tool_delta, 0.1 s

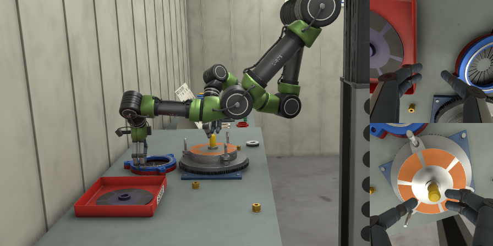R 83 389 1605, 1 100 4, 39 -4 92, 47, tips 0 -33 130, 12 31 131, -12 31 130. L -179 440 1472, 0 100 4, 14 -4 99, 36, tips 0 28 145, 12 -26 146, -12 -26 147. Base. Camera 519, -1 20 98, 100 6 0

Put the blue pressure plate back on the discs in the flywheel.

R501502471500499500499t500501500i500501500m500500500 L500500500500500500499t500500500i500499500m500500500 B500500500
